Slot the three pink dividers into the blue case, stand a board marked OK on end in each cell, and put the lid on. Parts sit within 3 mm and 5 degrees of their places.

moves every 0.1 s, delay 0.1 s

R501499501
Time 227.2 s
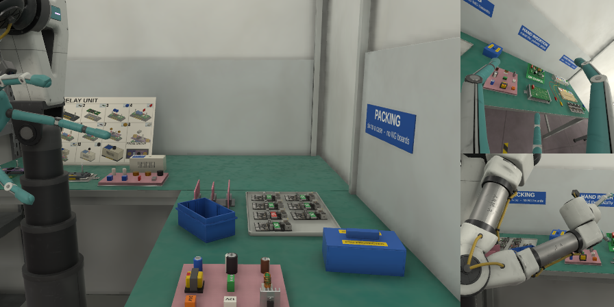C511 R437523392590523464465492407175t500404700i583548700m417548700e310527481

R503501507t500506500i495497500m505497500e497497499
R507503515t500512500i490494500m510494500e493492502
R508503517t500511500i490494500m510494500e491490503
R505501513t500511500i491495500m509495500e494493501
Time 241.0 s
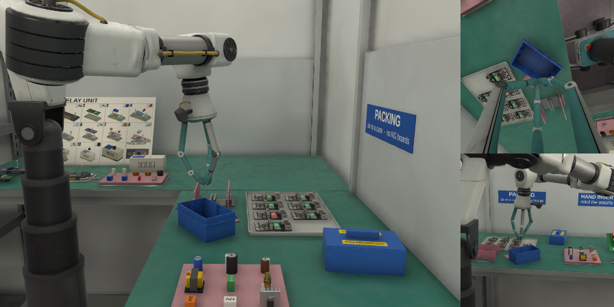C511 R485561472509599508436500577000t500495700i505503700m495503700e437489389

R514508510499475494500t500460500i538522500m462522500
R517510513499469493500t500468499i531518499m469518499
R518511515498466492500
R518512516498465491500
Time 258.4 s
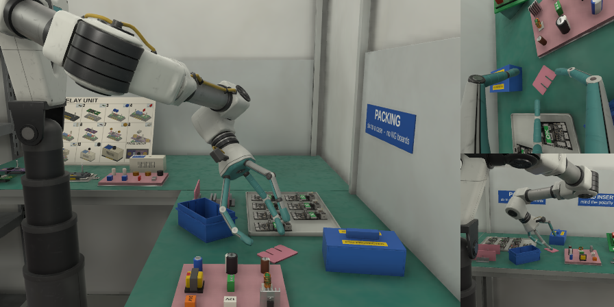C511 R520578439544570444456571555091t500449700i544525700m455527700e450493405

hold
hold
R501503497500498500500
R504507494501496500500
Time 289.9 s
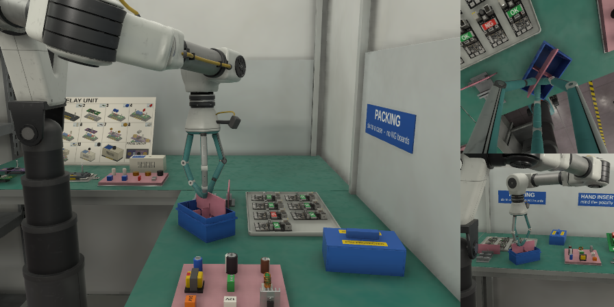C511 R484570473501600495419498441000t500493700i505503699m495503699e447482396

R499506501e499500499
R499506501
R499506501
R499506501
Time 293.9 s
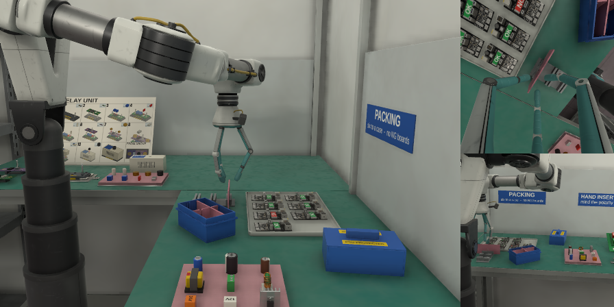C511 R497572521500600495400500501036t500475700i521512699m479512699e467490441

R499511501t500505500m504498500
R499512501t500505500i497498500m504498500
R499511501500500500500t500505500i497498500m504497500
R500507501t500505500i497498500
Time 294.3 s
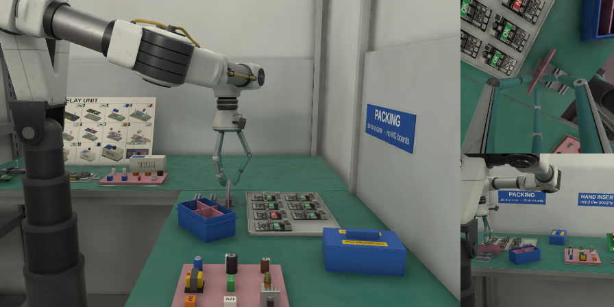C511 R497576521500600495400500502026t500482700i518510699m484510699e467492441

R499503501t500505500i497498500m504498500
R499501501t500505500i497498500m504498500
Rt500505500i497498501
Rt500505500i497498500m504498500
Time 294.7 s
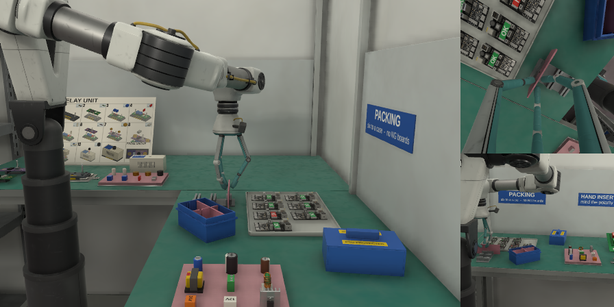C511 R497578521500600495400500502015t500489700i514508699m489507699e466493442

Rt500505500i496498500m504498500
Rt500502500i495498500m504497500
Rt500500499i496498500m504497500
Ri496497500m504496500
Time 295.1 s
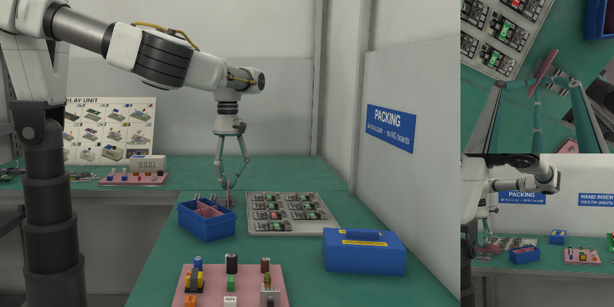C511 R497578521500600495400500502007t500492700i510506700m492506700e466493442

Ri495497500m501498500
R499498501t500501500i495497500
R499495501t500502499i498498499m504497498
R499490501t500507498i495496497m510494496
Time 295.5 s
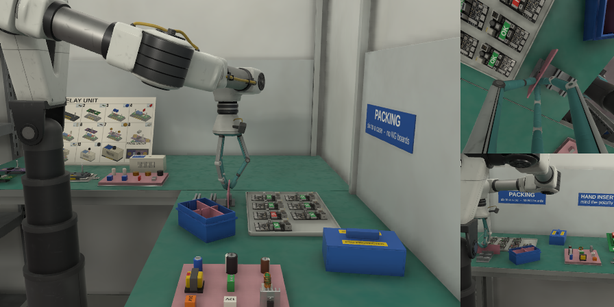C511 R497578521500600495400500502003t500490700i505504700m494504700e466493442

R499480501t500511496i490493494m514491494
R498471500t500512495i486492493m514491493
R497464493500497500500t500511496
R493463484500494500500i487492494
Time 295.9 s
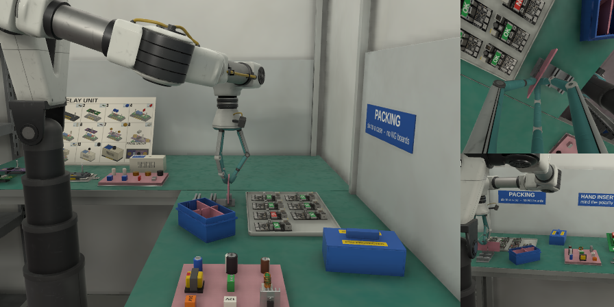C511 R497573521500600495400500502000t500492699i505503699m496503699e467490441

R488470470501489501500m514491494
R483478457501485501500
R479488446501481501500
R477491441501479501500
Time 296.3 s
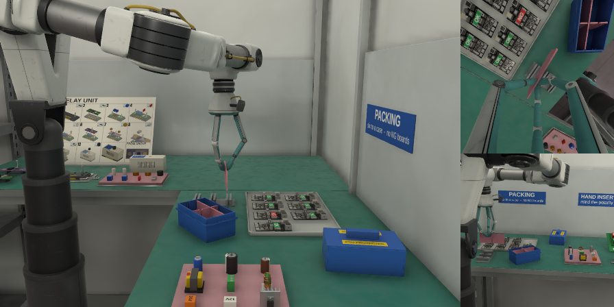C511 R494562512500600496400500491000t500492699i505503699m496503699e466485430

R476494439502479501500
R477494439502479501500
R477494440502479501500
R477495442501479501500
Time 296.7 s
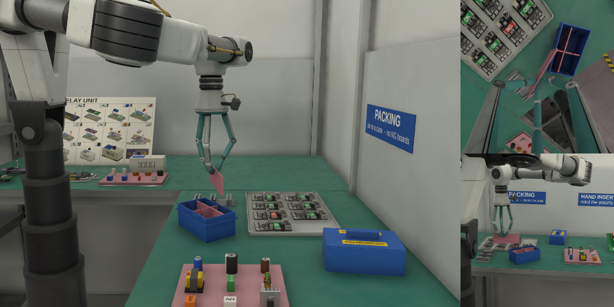C511 R487560491501600499406500467000t500492699i505503699m496503699e457482409

R479498448501481501500
R483501457501484501500
R489504473500489501500
R494504486
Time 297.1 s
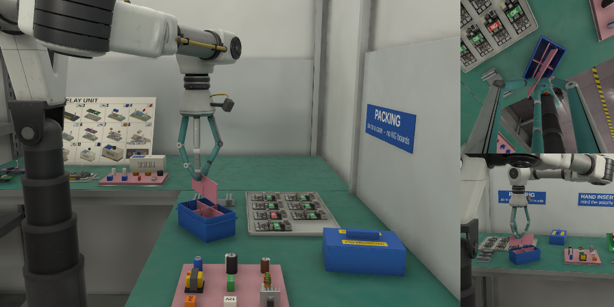C511 R480559473500600501416501446000t500492699i505503699m496503699e444479392

R497503496
hold
R499500501500500500500
R499499501
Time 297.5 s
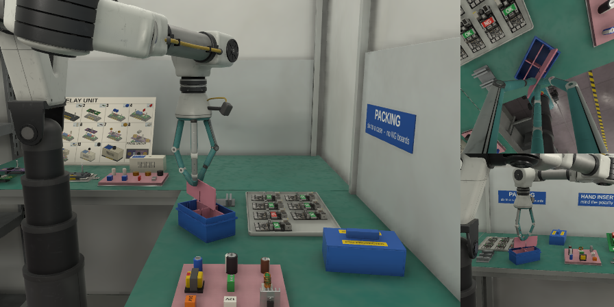C511 R479561469499600501418500442000t500492699i505503699m496503699e441479389

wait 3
R499500501
R499503501499500500500
R500505501498500500500
R500506502
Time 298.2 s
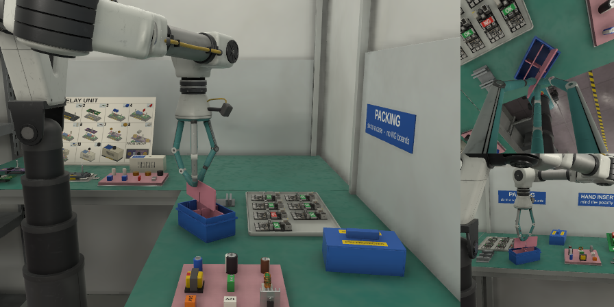C511 R478561469499600500418500442000t500492699i505503699m496503699e441479389

R500506502
R499506501
R499506500
R500505500
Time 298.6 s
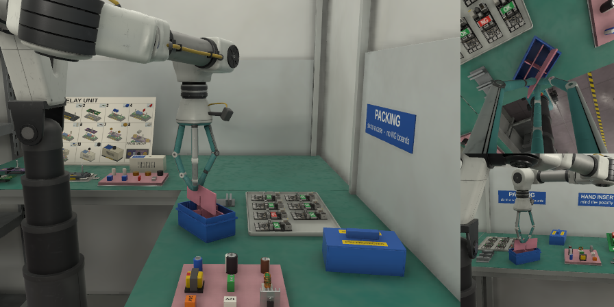C511 R479564469499600499418499442000t500492699i505503699m496503699e442481390

R500504500499500499500
R500504501
R499505502498500498500
R498506503497500498500
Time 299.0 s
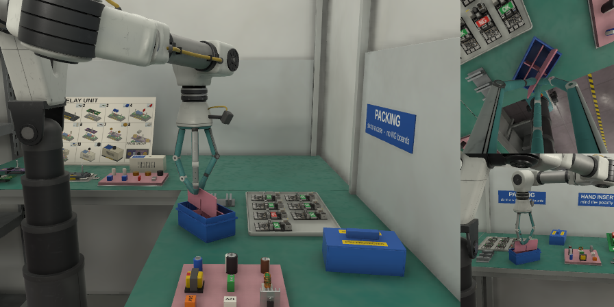C511 R479565469500600499418499442000t500492699i505503699m496503699e442481390

R498506503497500498500
R497506503497500498500
R498506502497500498500
R498506502
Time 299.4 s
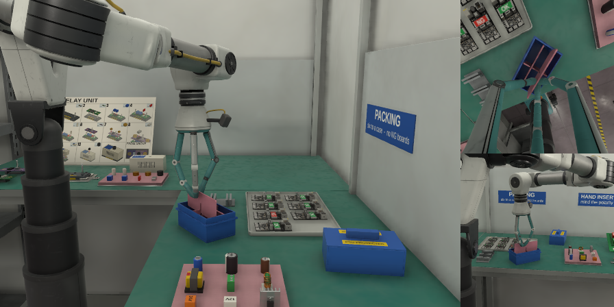C511 R479568469502600495418499442000t500492699i505503699m496503699e443482392

R499506501
R499506501
R499506501
R499506501
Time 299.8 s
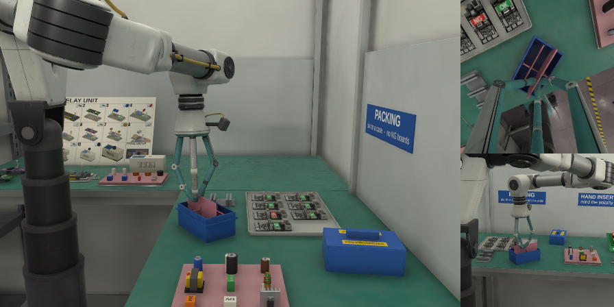C511 R479571469503600494418499442000t500492699i505503699m496503699e443483393

R499506501
R499506501
R499506501e499500499
R499507501e499501499
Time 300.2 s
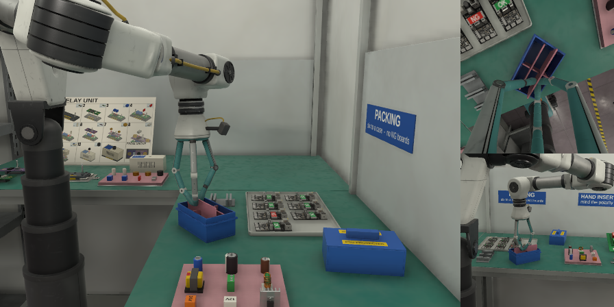C511 R479573469503600494418499442000t500492699i505503699m496503699e443484393

R499506501e499501499
R499506501e498502498
R499506501
R499506501
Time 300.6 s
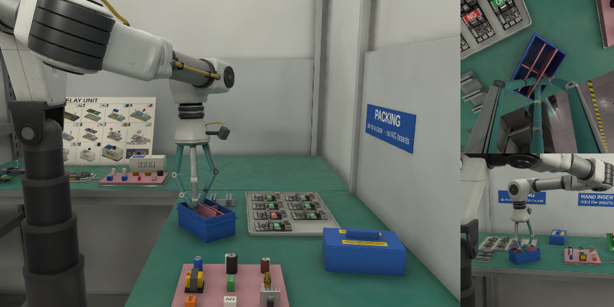C511 R479576469503600494418499442000t500492699i505503699m496503699e444485393

R499506501
R499506501
hold
hold
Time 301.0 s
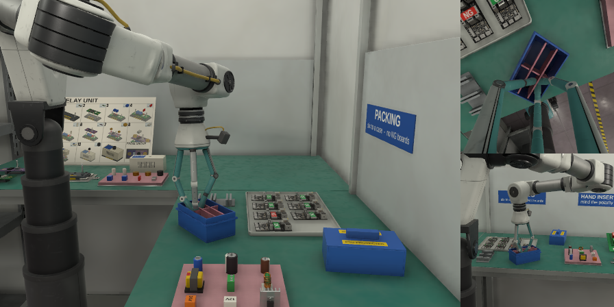C511 R479578469503600494418499442000t500492699i505503699m496503699e444486394

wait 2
Rt500506498i492495497m508495497
Rt500501500i499499500m501499500
R499499501t500499500i501500500m499500500
R499498500t500499500i502501500m499501500
R500495500t500498500m499501500
R500490500t500498500i503501500m498501500
R502480501500501499500t500493499i509504500m492504499
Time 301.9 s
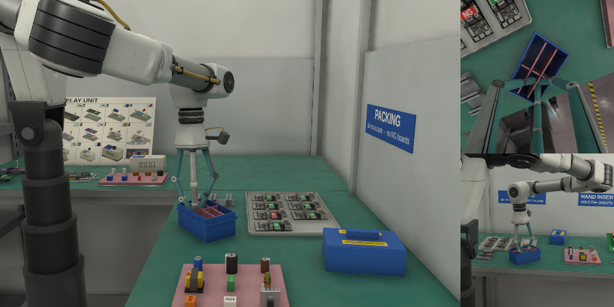C511 R479578469503600494418499442004t500489699i505504699m494505700e443486394

R506472501501502497500t500488500i513507500m488506499
R517472501501505493500t500484500i516508500m485508499
R528477500502508489500t500483500i515508500m485508500
R538486501503511485500t500483500i514508500m485509500
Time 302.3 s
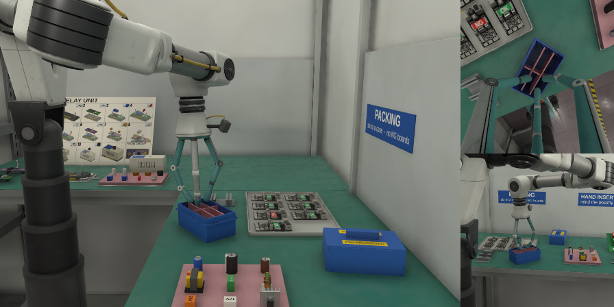C511 R481570469506600494417502444033t500476699i519511699m482511699e443483392

R545492501504513483500i511506500m489506500
R548496501505514482500t500495500
R548498500506513481500e497502498
R548499500507513481500e496503497
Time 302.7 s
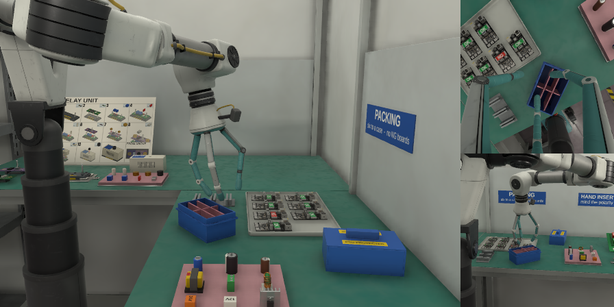C511 R497567469523597497412520457067t500459699i534519699m466519699e443482392

R548499499508513481500e496505498
R546501500508513481500e496509499
R545505500509512481500e496511500
R542513500509512481500e495518502
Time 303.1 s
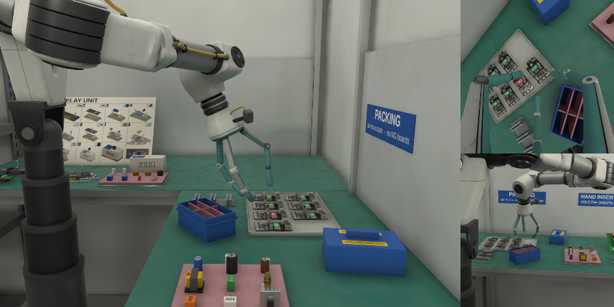C511 R515567469543590500413542473068t500459699i535520699m466520699e443484392

R539521499510511482500e493523503
R532526499509510483500e493525504
R526526500508508486500
R516521501505505490500
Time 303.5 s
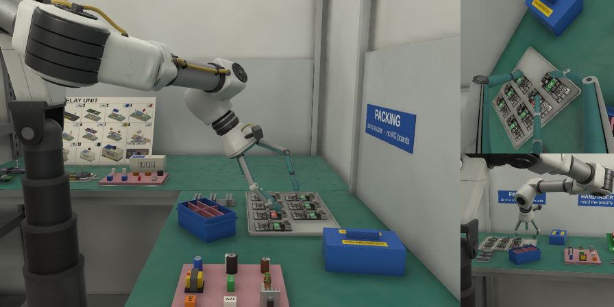C511 R530572469561579502421561491068t500459699i535520699m466520699e441490394

R509513501
R502506501
R500501501501500499500
hold
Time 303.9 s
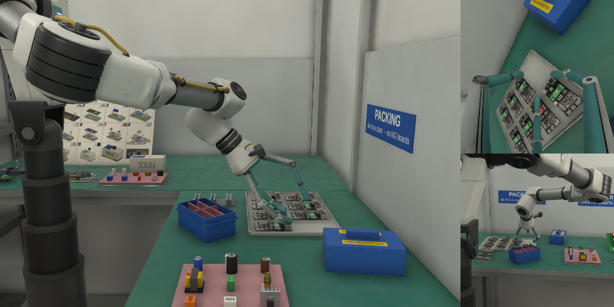C511 R535578469568574503426568497068t500459699i535520699m466520699e441495395

R499499500
hold
hold
hold
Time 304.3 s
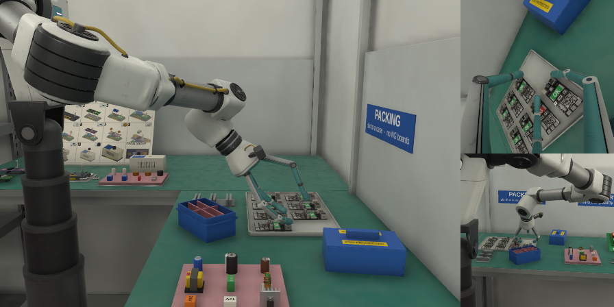C511 R535578469568573503427568497068t500459699i535520699m466520699e440495395

R499502502499500500500
R498506502
R498510502
R499512501
R499510501
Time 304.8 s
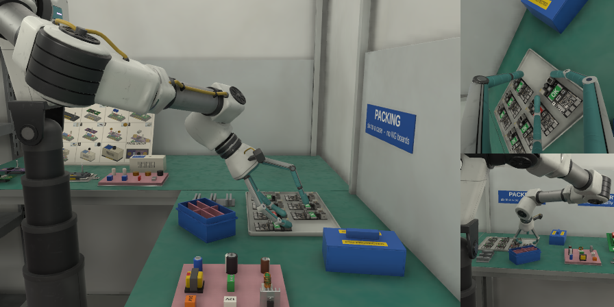C511 R535580469568573503427568497068t500459699i535520699m466520699e440496396

R499507502
hold
hold
hold
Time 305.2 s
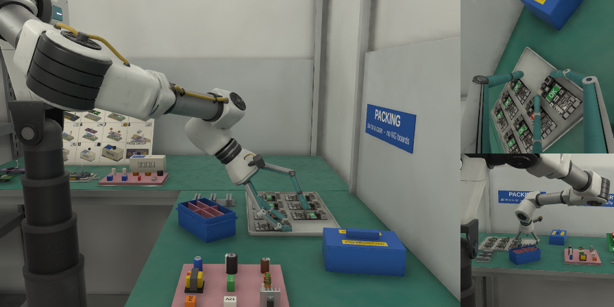C511 R535583469568573503427568497068t500459699i535520699m466520699e440498396

R499500500t500502500i498499500m502499500
R499501500t500508500i493496500m507496500
Rt500512500i490495500m510495500
Rt500501500i498499500m502499500
Rt500498500i499500500m501500500
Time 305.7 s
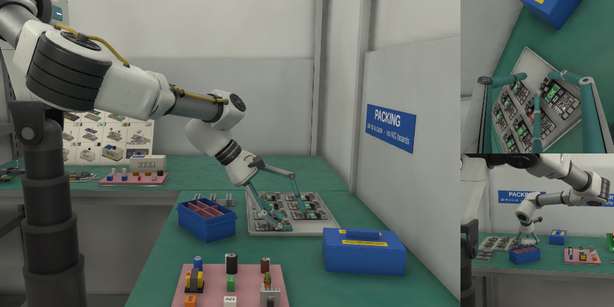C511 R535584469568573503427568497052t500469699i529516699m471516699e440498396

hold
Rm501500500
hold
R498495501
R497490501
R494477501
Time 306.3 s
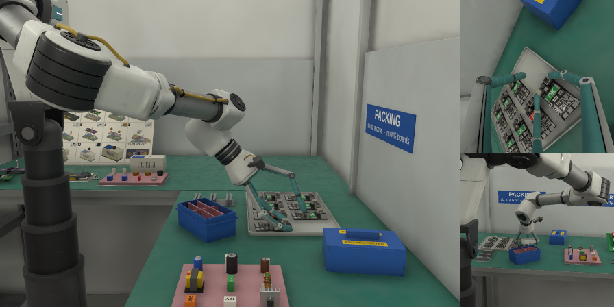C511 R535583469568573503427568497055t500465699i530516699m471517699e440498396

R491465501
R487452501e496478485
R482445501500499500500e494474482
R475445503499496501500e491473480
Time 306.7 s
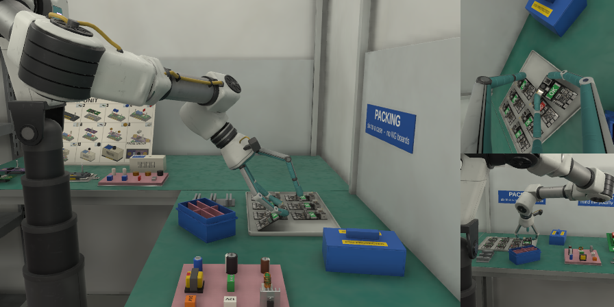C511 R532571469568573503427568497055t500465699i529517699m471517699e439494393

R466451504499492502500e485474477
R455460506498486504500e479474474
R446469507498482505500e473474471
R440475508498479505500
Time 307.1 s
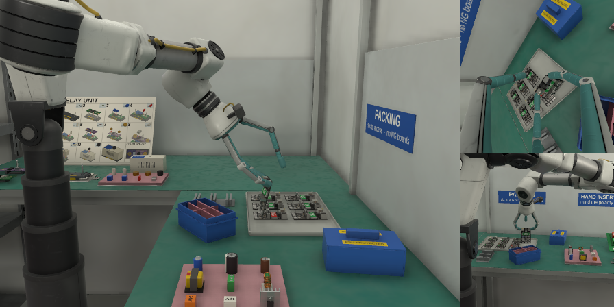C511 R520556470565575509426566488056t500465699i529517699m471517699e435485386

R438478509499477504500
R437481509499476504500
R439485509500477503500
R446496508500479502500
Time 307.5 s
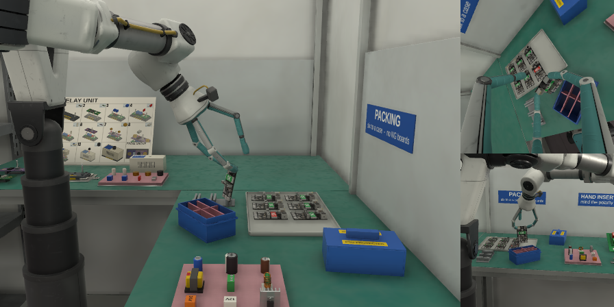C511 R499549474557578524429562467056t500465699i529517699m471517699e424478377

R456506507501483501500
R470511505501488501500
R483510503
R493506502500497500500
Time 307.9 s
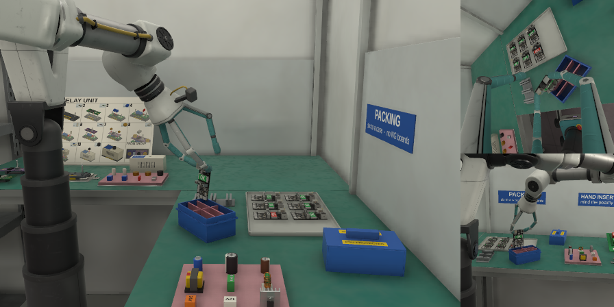C511 R484550476551579535435562455056t500465699i529517699m471517699e414476371

hold
R499500502
hold
hold
